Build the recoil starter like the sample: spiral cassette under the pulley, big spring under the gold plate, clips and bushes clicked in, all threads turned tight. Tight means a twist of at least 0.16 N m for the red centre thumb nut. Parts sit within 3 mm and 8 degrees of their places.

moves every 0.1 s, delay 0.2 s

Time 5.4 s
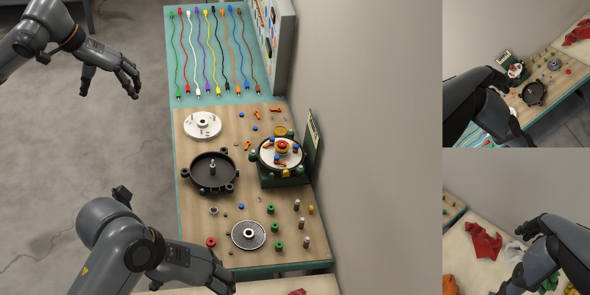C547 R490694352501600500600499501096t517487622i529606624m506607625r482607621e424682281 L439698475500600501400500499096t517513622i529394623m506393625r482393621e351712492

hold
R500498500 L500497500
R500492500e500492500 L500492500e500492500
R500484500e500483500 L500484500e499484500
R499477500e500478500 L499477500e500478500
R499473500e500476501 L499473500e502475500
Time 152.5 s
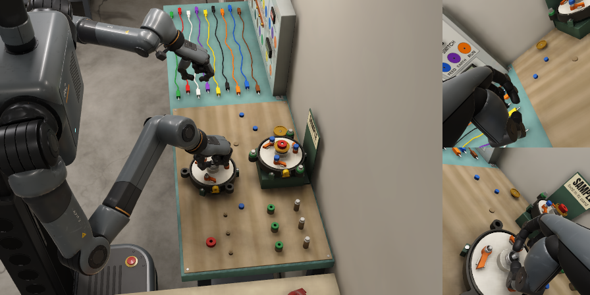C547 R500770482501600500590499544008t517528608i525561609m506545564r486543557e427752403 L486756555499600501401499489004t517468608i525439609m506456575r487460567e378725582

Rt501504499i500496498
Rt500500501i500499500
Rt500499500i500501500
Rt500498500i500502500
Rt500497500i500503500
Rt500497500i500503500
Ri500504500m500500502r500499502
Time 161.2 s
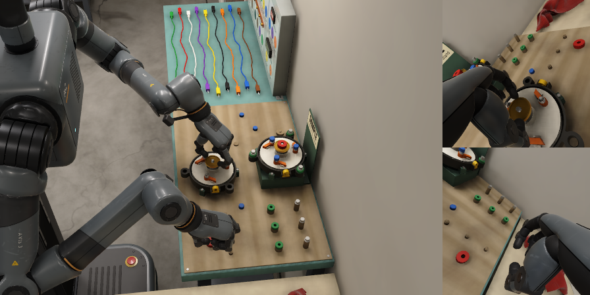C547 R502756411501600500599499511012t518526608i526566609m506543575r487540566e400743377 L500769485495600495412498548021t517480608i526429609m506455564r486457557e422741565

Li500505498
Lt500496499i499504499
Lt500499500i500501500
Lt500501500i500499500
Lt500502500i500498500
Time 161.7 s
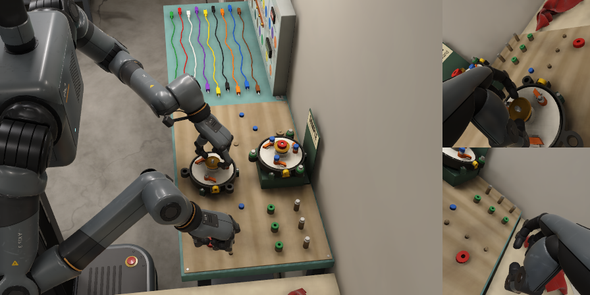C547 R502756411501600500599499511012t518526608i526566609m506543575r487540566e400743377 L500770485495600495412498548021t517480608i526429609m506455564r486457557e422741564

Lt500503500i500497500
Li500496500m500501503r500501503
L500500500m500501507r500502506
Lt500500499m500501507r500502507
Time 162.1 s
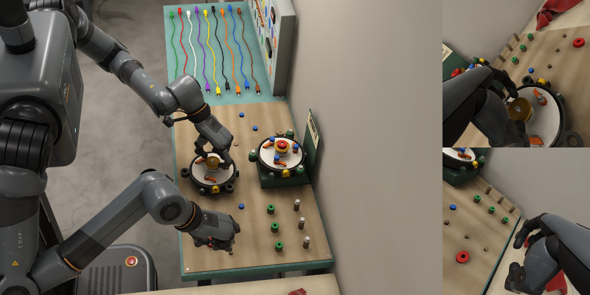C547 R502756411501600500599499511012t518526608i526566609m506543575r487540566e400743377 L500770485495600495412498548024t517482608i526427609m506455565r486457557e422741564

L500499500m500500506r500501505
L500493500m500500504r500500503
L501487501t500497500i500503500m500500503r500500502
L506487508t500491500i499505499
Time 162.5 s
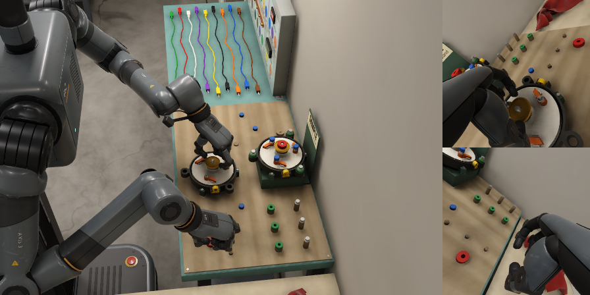C547 R502756411501600500599499511012t518526608i526566609m506543575r487540566e400743377 L500769485495600495412498548025t517483607i527425609m506457573r487460565e422741564

L511491516t500490500i499505499
L518496527501500499500t500497500i499505500
L524499535i500505500
L528501539501500499500t500502500i500505500
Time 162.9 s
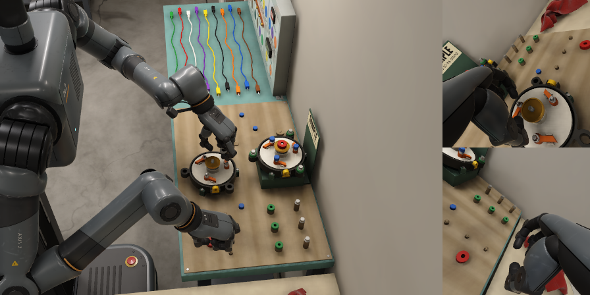C547 R502756411501600500599499511012t518526608i526566609m506543575r487540566e400743377 L503765490495600495412498548015t517475608i526430609m506457575r487460566e423739566

L529503541502500499500t500499500
L529506541502500499500t500497500
L529507541501500498500t500498499i500502499
L528509541501500498500t500499500i500500501
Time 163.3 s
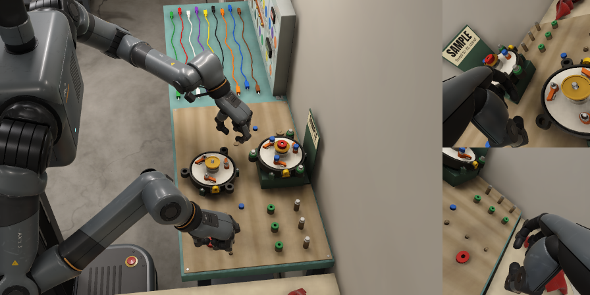C547 R502756411501600500599499511012t518526608i526566609m506543575r487540566e400743377 L515765507497600497412499548013t517475608i526435609m506457575r487460566e425734572

L527511540502500499500t500499500i500502500
L526513537502500499500t501495499i500505498m500500498r500500498
L523515532t500499500i500499500m500499500r500500501
L514517521501500499500r500500501
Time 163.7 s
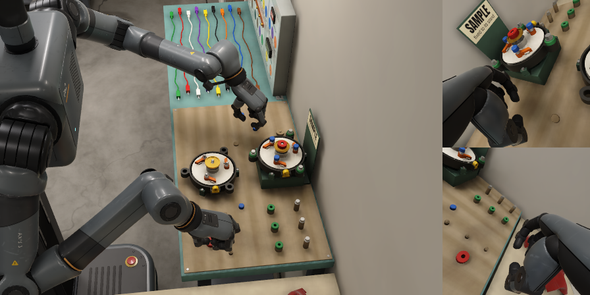C547 R502756411501600500599499511012t518526608i526566609m506543575r487540566e400743377 L527769524499600499412499548010t517473607i525436609m506457575r487460566e427729576

L507515511m500500501
L502509504
hold
L500501499
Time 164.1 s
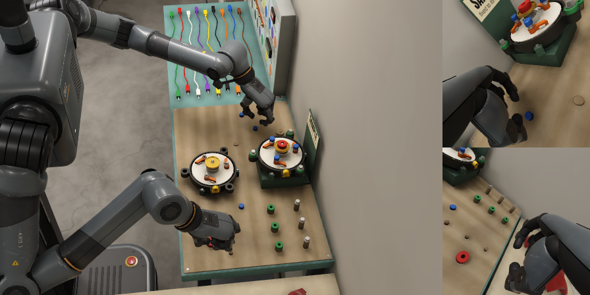C547 R502756411501600500599499511012t518526608i526566609m506543575r487540566e400743377 L533776532500600500412500548010t517472607i526435609m506456575r487460567e429728576

hold
L500502500
L499510499
L499519499
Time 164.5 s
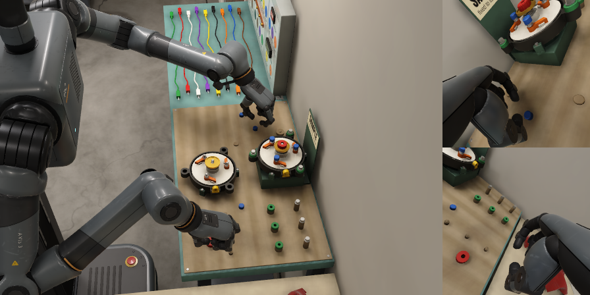C547 R502756411501600500599499511012t518526608i526566609m506543575r487540566e400743377 L533776532500600500412500548010t517472607i526435609m506456575r487459567e429728576

L499519499
L500513500
L500507500
hold
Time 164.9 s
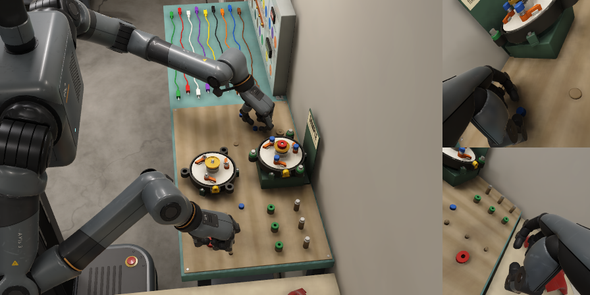C547 R502756411501600500599499511012t518526608i526566609m506543575r487540566e400743377 L533783532500600500412500548010t517472607i526435609m506456575r487459567e428730574

hold
Lt500497500i500503500
Lt500495500i500505500
hold
Li500505500
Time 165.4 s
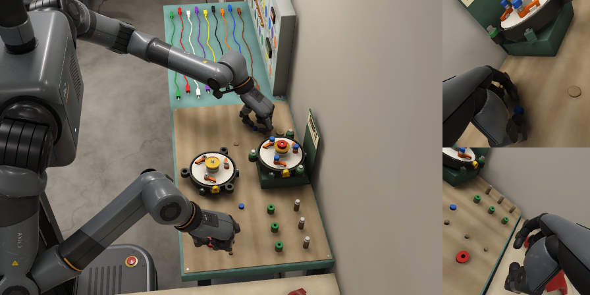C547 R502756411501600500599499511012t518526608i526566609m506543575r487540566e400743377 L533784532500600500412500548008t517471607i525436609m506456575r487459567e428731574

Li500505500
Lt500499500i500505500
Lt500501499i500501499
Lt501498498i500502498m500500498r500500498
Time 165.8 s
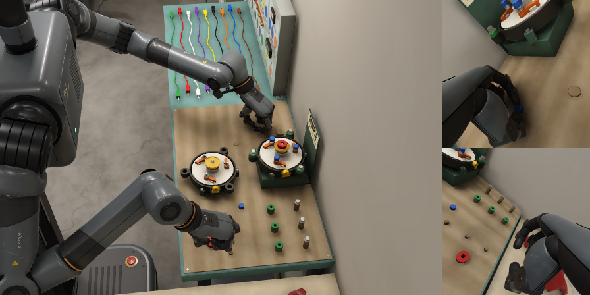C547 R502756411501600500599499511012t518526608i526566609m506543575r487540566e400743377 L533784532500600500412500548002t517468608i525442609m506456575r487459567e428731574

Lm500500497r500500497
Lt501496499i500504499m500500497
Lt500496499m500500497r500500497
Lt500495499m500500497r500500497
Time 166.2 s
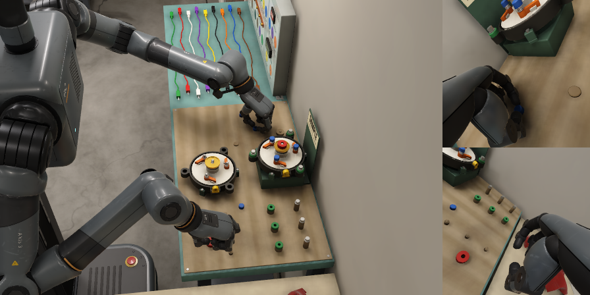C547 R502756411501600500599499511012t518526608i526566609m506543575r487540566e400743377 L533784532500600500412500548002t518468607i525443608m506456573r487459565e428731574

Lt501494498i500505498m500500497
L500500500t501493498i500506497m500500497r500500497
L500494500m500500497
L499487499
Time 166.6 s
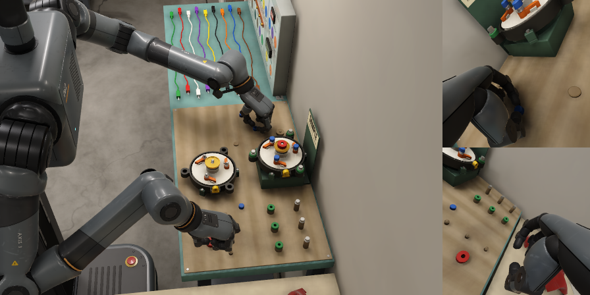C547 R502756411501600500599499511012t518526608i526566609m506543575r487540566e400743377 L533784532500600500412500548002t517468607i525443609m506456569r487459561e428731574

L496480492500503499500m500500497r500499498
L492476482500507499500
L487475472500512500500
L483476465500515501500t502493497m500499498r500499498
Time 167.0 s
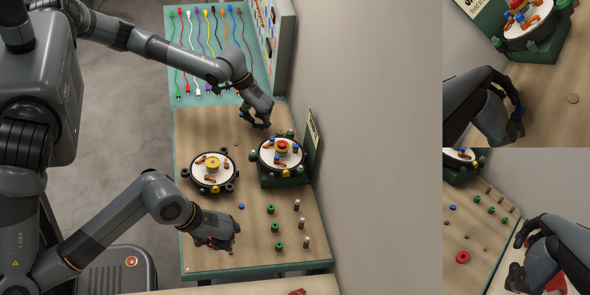C547 R502756411501600500599499511012t518526608i526566609m506543575r487540566e400743377 L531778530501600500414500551001t517468608i525443609m506456565r487459559e428730575

L482480461500517501500
L481483460500518500500
L481485460500517500500
L481487460500517500500
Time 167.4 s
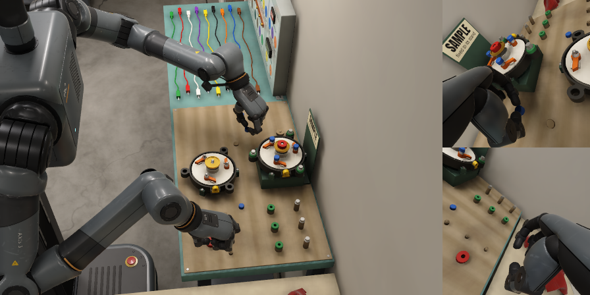C547 R502756411501600500599499511012t518526608i526566609m506543575r487540566e400743377 L524769515500600501428500569002t517468608i525443609m506455563r486458557e430727576

L481491459499517501500
L481494460499517501500
L482499463500516500500
L484505468500514500500
